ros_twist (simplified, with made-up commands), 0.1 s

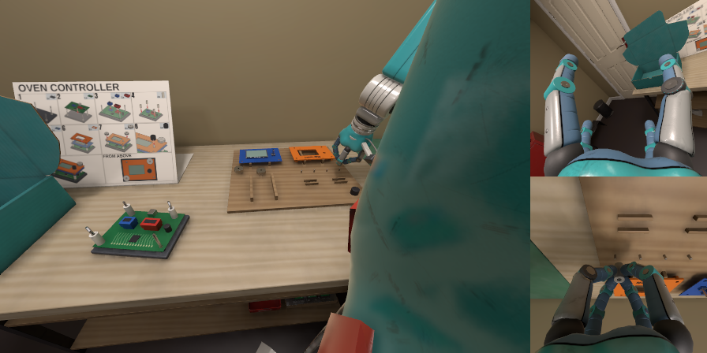R 205 -607 59, 24 -26 -93, 97 -4 26, 9, tips 0 -12 123, 13 0 123, 0 10 123, -10 0 123. L 344 406 369, 95 -31 -7, -29 -94 17, 126, tips 0 73 123, 73 0 123, 0 -73 123, -73 0 123. Base. Head -55 36. Camera 126 -72 343, 46 -66 -59, -82 -57 0

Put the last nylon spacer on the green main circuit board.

right_twist: {linear: {x: 0.065, y: 0.175, z: 0.090}, angular: {x: -0.06, y: 0.06, z: 0.38}}
right_gripper: {position: 0.000}
right_thumb: {thumb_x: 0.000, thumb_y: 0.000, thumb_z: 0.000}
right_index: {index_x: 0.000, index_y: 0.000, index_z: 0.000}
right_middle: {middle_x: 0.000, middle_y: 0.000, middle_z: 0.000}
right_ring: {ring_x: 0.000, ring_y: 0.000, ring_z: 0.000}
left_twist: {linear: {x: 0.000, y: 0.000, z: 0.000}, angular: {x: 0.00, y: 0.00, z: 0.00}}
left_gripper: {position: 0.126}
left_thumb: {thumb_x: 0.000, thumb_y: 0.000, thumb_z: 0.000}
left_index: {index_x: 0.000, index_y: 0.000, index_z: 0.000}
left_middle: {middle_x: 0.000, middle_y: 0.000, middle_z: 0.000}
left_ring: {ring_x: 0.000, ring_y: 0.000, ring_z: 0.000}
cmd_vel: {linear: {x: 0.000, y: 0.000}, angular: {z: 0.00}}
head: {pan: 0.00, tilt: 0.00}
